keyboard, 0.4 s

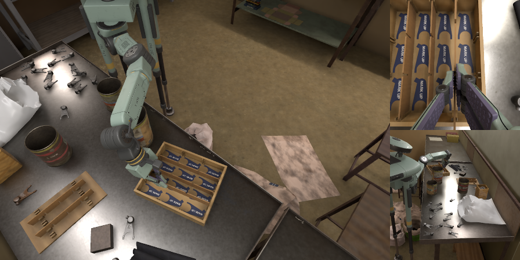R -124 760 304, 40 90 -18, -41 0 -91, 2. Base. Camera 840, -1 82 57, 100 1 0

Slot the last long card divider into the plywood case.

> a2 f13 w1 j1 x2
